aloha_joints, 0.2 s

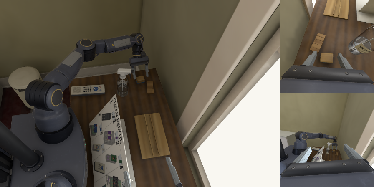R joints 61 14 44 99 50 96 53, 377 -191 487, -5 99 -10, 97 7 22, 110. L joints 58 83 75 37 124 -91 -109, 537 456 56, 5 -61 -79, -100 -8 0, 71. Torso joints 575. Base. Camera 284 -317 1069, 18 53 -83, 97 -22 7
[1.018, 1.441, 1.313, 0.647, 2.161, -1.593, -1.895, 0.64, 1.058, 0.244, 0.768, 1.732, 0.870, 1.680, 0.931, 1.00, 0.575, 0.000, 0.000, 0.000]

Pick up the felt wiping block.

[1.021, 1.479, 1.306, 0.640, 2.149, -1.557, -1.919, 0.64, 1.058, 0.245, 0.768, 1.732, 0.870, 1.680, 0.931, 1.00, 0.575, 0.000, 0.000, 0.000]
